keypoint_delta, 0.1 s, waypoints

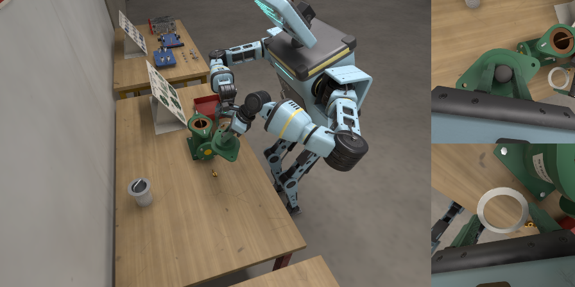R 21 814 976, -1 100 2, -95 -1 32, 91. L 7 653 721, -55 83 11, 20 0 98, 31. Base. Camera 1703, -3 69 72, 100 5 0

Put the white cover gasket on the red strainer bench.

R514550506493499506508500487 L502498501492498468504499529 B500500500
